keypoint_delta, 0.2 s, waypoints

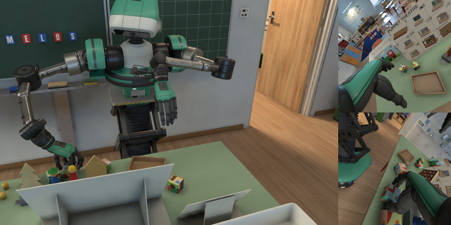R -401 727 940, 0 100 1, 98 -1 21, 54, tips 15 12 124, 23 82 125, 6 82 125, -10 40 66, -21 39 60. L -26 523 1005, 0 100 0, -28 0 96, 96, tips 15 12 123, 21 -106 124, 4 -106 125, -13 -107 122, -28 -104 102. Camera 772, 1 45 89, 100 -1 0

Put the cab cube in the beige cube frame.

R500502500509499503492499499t500502500i500496500m500496500r500500500l500500500 L500500500
